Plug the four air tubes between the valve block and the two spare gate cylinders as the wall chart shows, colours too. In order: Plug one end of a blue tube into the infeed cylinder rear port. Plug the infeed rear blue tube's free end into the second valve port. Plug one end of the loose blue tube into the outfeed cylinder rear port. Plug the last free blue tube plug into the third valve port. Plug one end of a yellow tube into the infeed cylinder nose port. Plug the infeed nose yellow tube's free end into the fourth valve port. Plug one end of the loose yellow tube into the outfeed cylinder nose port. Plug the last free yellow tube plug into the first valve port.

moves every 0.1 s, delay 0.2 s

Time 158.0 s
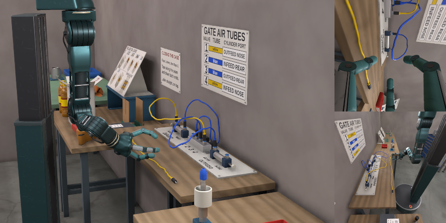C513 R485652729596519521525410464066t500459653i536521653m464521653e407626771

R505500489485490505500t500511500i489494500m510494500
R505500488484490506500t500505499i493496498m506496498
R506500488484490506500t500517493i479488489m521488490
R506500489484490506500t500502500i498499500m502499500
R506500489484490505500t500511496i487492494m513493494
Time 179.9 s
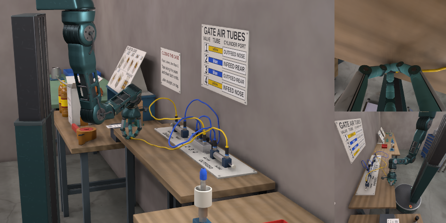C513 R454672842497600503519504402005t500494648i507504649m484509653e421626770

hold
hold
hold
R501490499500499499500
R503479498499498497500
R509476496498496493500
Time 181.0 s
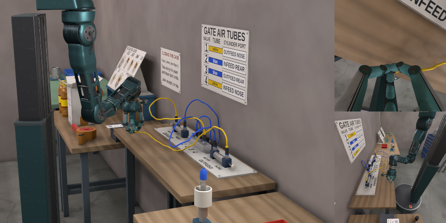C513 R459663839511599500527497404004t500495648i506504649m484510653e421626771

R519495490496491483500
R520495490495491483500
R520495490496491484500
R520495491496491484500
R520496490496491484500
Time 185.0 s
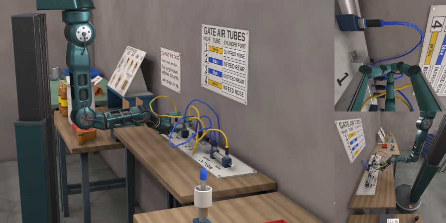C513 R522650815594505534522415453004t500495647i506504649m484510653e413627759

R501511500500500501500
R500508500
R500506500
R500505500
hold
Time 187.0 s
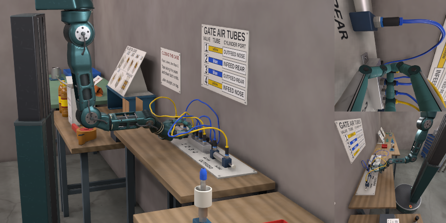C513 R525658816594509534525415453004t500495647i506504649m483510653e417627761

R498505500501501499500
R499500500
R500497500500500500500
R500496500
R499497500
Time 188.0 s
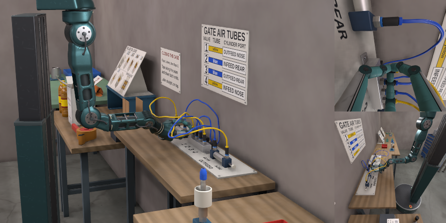C513 R525658816594507534524415453004t500495647i506503649m483510653e417627761

R498503500t500523482i469482468m544475460
Rt500513490i479488480m534480473
R497503500t500490501i502501497m510494492
R496502499t500473505i521512503m490506499
R494500499t500472506i524514504m487508500
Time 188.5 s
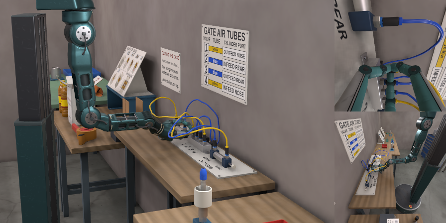C513 R525658816594507534523415453004t500495647i506504649m483510653e417627761

R491496498i525515505m485509501
R483497495t500488502i511506502m492505501
R475498494500499502500t500493501i502501500m498501500
R467498499500498505500t500498500i498499500
R462498507500496510500t500501500
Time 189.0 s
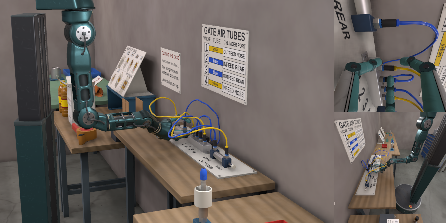C513 R521657815594507534524415453053t500467653i531518652m470517652e413627759

R459499513500495514500
R460500515499495516500
R458500513497496517500
R457500509496497518500
R455499503494498518500
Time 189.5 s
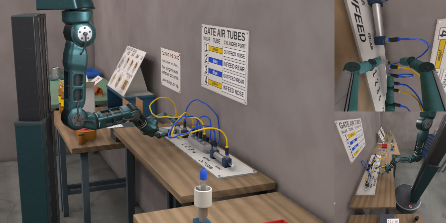C513 R500657820587527540545422456051t500466653i529517652m471517652e402627752

R454498497493499517500
R454496490491500516500
R455495484490501515500
R459494481490502513500
R465494479490503511500
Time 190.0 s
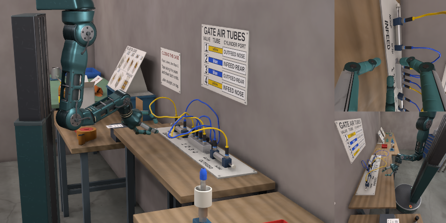C513 R479657820575554538565433464051t500466653i529517652m471517652e400626747

R473494481491503508500
R480495484493502506500
R489497491
R496499497
hold
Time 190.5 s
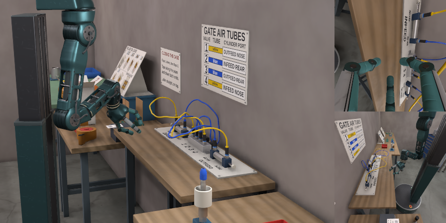C513 R462654810566571525575441471051t500466653i529517652m471517652e399625741

hold
hold
hold
hold
hold
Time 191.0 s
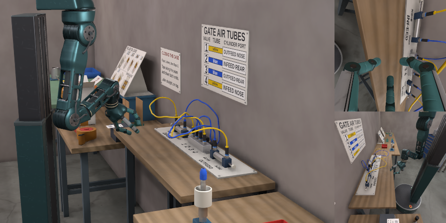C513 R461654809565572524576441472051t500466653i529517652m471517652e399625741

hold
hold
hold
hold
hold
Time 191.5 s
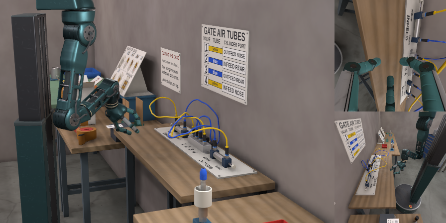C513 R461654809565572524576441472051t500466653i529517652m471517652e399625741

done
